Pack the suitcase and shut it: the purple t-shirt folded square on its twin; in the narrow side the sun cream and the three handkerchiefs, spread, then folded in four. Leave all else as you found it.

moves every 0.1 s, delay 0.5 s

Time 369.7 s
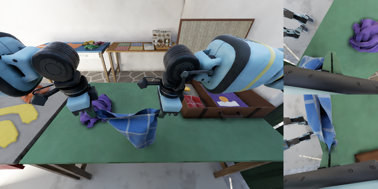C541 R514580304495600506499494600002e594528290 L447578303500600505464495593002e376524273 E500541

R508540516499500498500 L509538516499506500500
R507538518498500498500 L508535518499506499500
R506538522495500499500 L507536522497505499500
R507537526493500500500 L507535526495504500500e522519514
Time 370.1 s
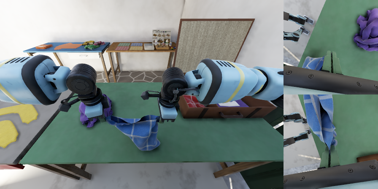C541 R518598309498600503499497600002e594537291 L451594309500600502472498596002e380531280 E500541

R507536531492500500500 L508534530494503500500e526519514
R507535533491500500500 L507533532494503499500e528521514
R505531532491500500500 L505530532494504499500
R503526531492500500500 L504524530495504500500
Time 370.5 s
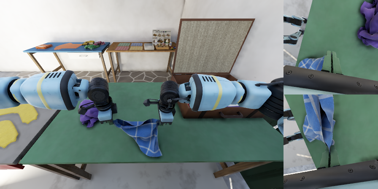C541 R521613315500600501499499600002e593546292 L454608315500600500480500598002e386540286 E500541

R501518529494500500500 L504516528496502500500
R500514525496500500500 L502513524
R499510520497500500500 L501509520498500500500
R500507516498500500500 L501506516
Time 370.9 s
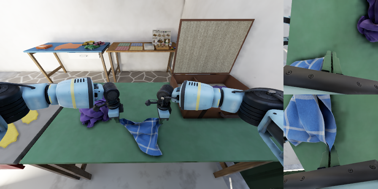C541 R524631329501599487499513599002e585556295 L457625329500600491487509599002e397549292 E500541

R500504509 L501503509499500500500
R500501503500500500500
hold
hold
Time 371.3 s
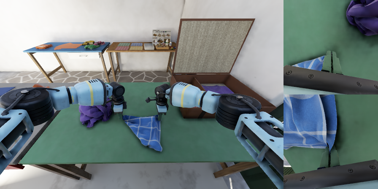C541 R525640341500597476499524597002e571564297 L459634341500599484490516598002e409556296 E500541

R500500500500500500510
R500500500500500500508
R500500500500500500511
hold
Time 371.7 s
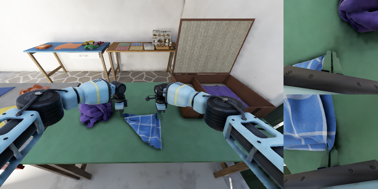C541 R525642346500597474499526597002e564566297 L459635345500598482491518598002e415559297 E500541

R500500500500500500512
hold
hold
R500496500502500500500
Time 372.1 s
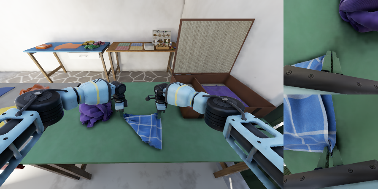C541 R525642346500597474499526597010e564566297 L459635345500598482491517598002e415559297 E500541

R500492500506500500500
R501486500508501500500
R501482498508500500504
R500480498508500500500
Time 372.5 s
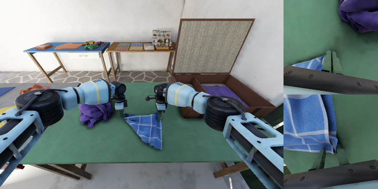C541 R525642346500597474499526597030e564566297 L459635345500598483490517598002e415559297 E500541

R500483498508500500500
R500489499506500500500
hold
R500499500
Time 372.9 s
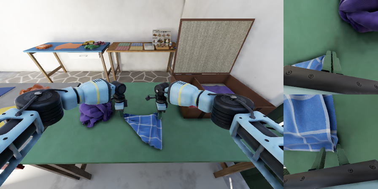C541 R525639346500598482499518598030e570563297 L459635345500598483490517598002e415559297 E500541

hold
hold
R502506498501500500500
R505515496503500500504
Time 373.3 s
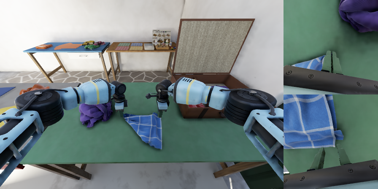C541 R525632345500600493499507600034e578557297 L459635345500598483490517598002e415559297 E500541

R507521495504500500500
R506521496505500501500e509505496
R504519497
R501515498501500500500
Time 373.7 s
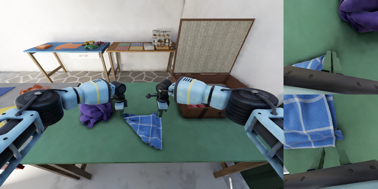C541 R525632345500600494499506600034e578557297 L459635345500598482490517598002e415559297 E500541

R500512499
R500507501500500500492
R500504500
R500504498500500500490
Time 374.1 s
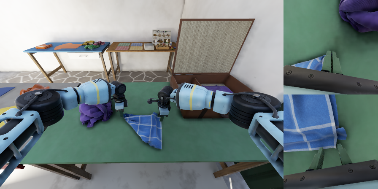C541 R528640343500600500499500600038e582560295 L459635346500598483490517598002e415559297 E500541

R500504495500500500490
R501504494500500499490
R501504493
R501504493499500500493
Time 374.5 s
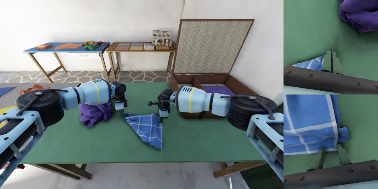C541 R528644344500600500499500600031e582562295 L459635346500598483490517598002e415559297 E500541

R501504492
R501504493499500500495
R501504494
R501504495
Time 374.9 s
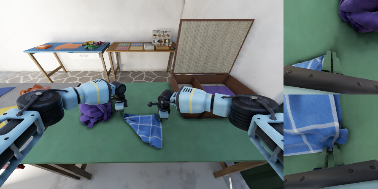C541 R528644342500600501499499600015e582562295 L459636346500598482490517598002e415559297 E500541

hold
R501503497
hold
R500502499
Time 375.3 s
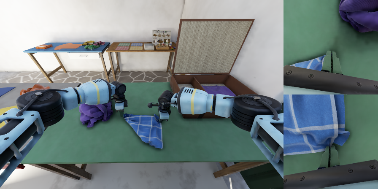C541 R528644340499600500499500600002e584561294 L459636345500598482490517598002e415559297 E500541

R500502499
hold
hold
R500485497 L499489495503500499500
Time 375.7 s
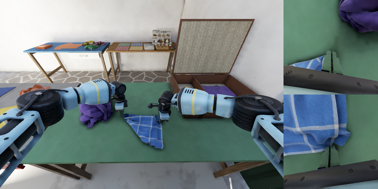C541 R528644339499600500499500600002e585561294 L459636345500598482490517598002e415559297 E500541

R500467496 L499477490505500500500
R500453496 L498468487506500500500e475474496
R500450493 L498466484505500500500e476473494
R500451492 L498464483504500500500e478475493
R499454490 L499462483
R500459487 L498464482501500500500
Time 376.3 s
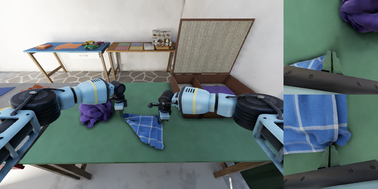C542 R528640338500600500499500600002e585560294 L459632344500599485490515598002e412558296 E500541

R499457487 L498461483502500500500
R499458485e507475495 L499460482
R500459483 L499460481501500500500e488476491
R500460481 L499461479501500500500e488476490
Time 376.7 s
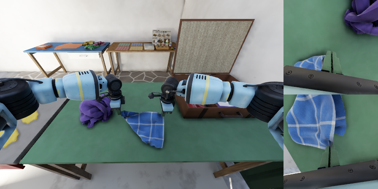C541 R528619335500600500499500600002e590549293 L458617337500600493491507599002e402546294 E500541

R500461480 L498461479502500500500e489480490
R500464479 L499464478e491480490
R500466478 L499465477501500500500e492481490
R500470477500500499500 L499469477502500501500e492483490
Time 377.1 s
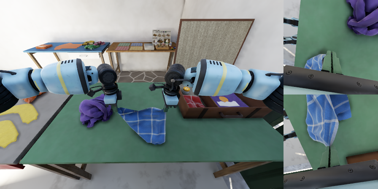C541 R527600329500600500499500600002e594539291 L458600329500600495491505599002e395538290 E500541

R500472476 L499472475
R500475473498500500500 L500475471499500500500
R500477469497500500500 L499477468498500500500
R500478464497500500500 L500478464497500500500
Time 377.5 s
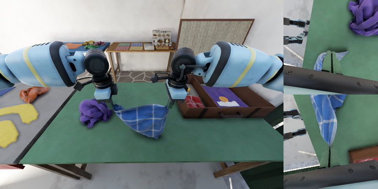C541 R527583320500600500499500600002e598530288 L457583319501600498490502600002e390528286 E500541

R501479460497500500500 L500479461496500500500e495485489
R501481459496500500500e506486490 L500481460497500500500
R501484461496500500500 L500484462497500500500
R500487468497500500500 L500487468497500500500
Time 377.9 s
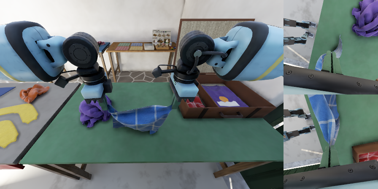C541 R527571308500600499499501600002e600523285 L457571307500600499490501600002e386521281 E500541

R500493476496500499500 L499492476496500500500
R500496487 L500495488
R500499496 L500499497
hold
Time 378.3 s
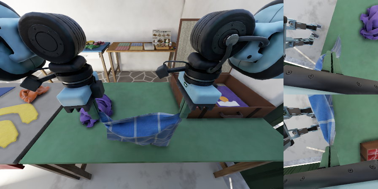C541 R528563293500600496499504600002e603518281 L457563292500600496490504599002e383515276 E500541

hold
L500500500
hold
hold
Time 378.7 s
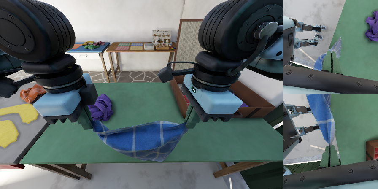C541 R528560282501600491499509600002e603515279 L458560282500600492490508599002e382513274 E500541

hold
hold
hold
hold
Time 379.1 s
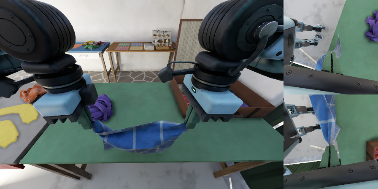C541 R528560282501600491499509600002e603515279 L457559282500600492490508599002e382513274 E500541

hold
hold
hold
hold
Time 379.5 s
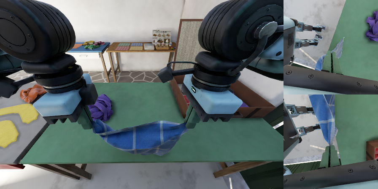C541 R528560282500600491499509600002e603515279 L457559282500600492490508599002e382513274 E500541

hold
hold
hold
hold
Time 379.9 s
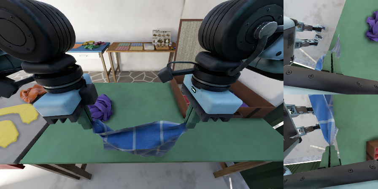C541 R528560282500600491499509600002e603515279 L457560282500600492490508599002e382513274 E500541

hold
hold
hold
hold
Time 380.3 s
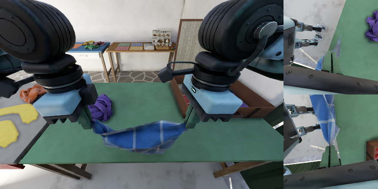C541 R528560282501600491499509600002e603515279 L457560282500600492490508599002e382513274 E500541

hold
hold
hold
hold
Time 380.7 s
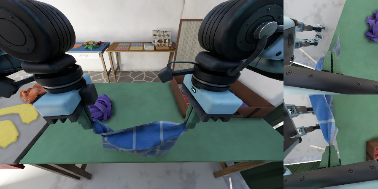C541 R528560282501600491499509600002e603515279 L457560282500600492490508599002e382513274 E500541

hold
hold
hold
hold
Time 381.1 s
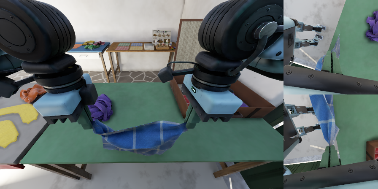C541 R528560282500600491499509600002e603515279 L457560282500600492490508599002e382513274 E500541

hold
R500500499 L500500499500492501500
R500501497 L500501497500484502500
R500501496 L500502496500481502500
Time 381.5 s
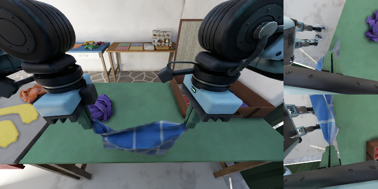C541 R528560282501600491499509600002e603515279 L457560282500600492490508599002e382513274 E500541

R500502496 L499502496500481501500
R500502496 L499502496500481501500
R500503495 L499503495500481502500
R500503494499500501500 L500503494500481502500
R500503495 L500503494500481502500e500493495
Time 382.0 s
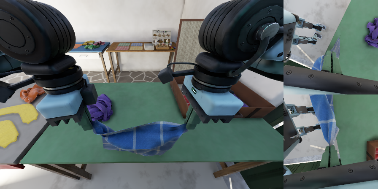C541 R528560281501600491499509600002e603515279 L457560281500600492475508596002e382512274 E500541

R500504495 L500503495500481502500e499492494
R500504494 L499504495500482502500e499494495
R500504494 L499504494500481501500e499495495
R500504495 L499504494500481501500
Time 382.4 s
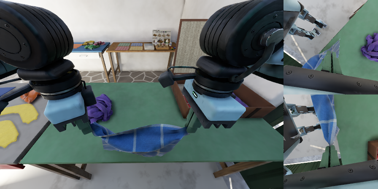C541 R528561279500600491499509600002e604515279 L457561279500600492448507585002e382510272 E500541

R500505495 L500505495500481502500
R500506495499500500500 L500506496500481502500
R500505496 L500505496500481501500
R500505496 L499505496500481501500
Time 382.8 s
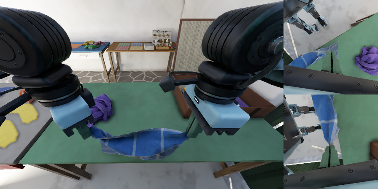C541 R528562277500600491499509600002e604516279 L457562276500600492426505567002e382507270 E500541

R500505497 L499505496500481502500
R500505497 L500505497500482502500
R500506498 L500505498500482502500e500504503
R500507498499500500500e499500500 L500506499500482501500
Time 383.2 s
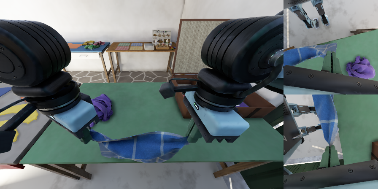C541 R528565275500600490499510600002e605517279 L457565274500600492410504543002e381506269 E500541

R500507499 L500508499500483501500
R500507499 L500508498500483502500
R501509498 L501509498500482502500
R501510498 L501510498500482501500
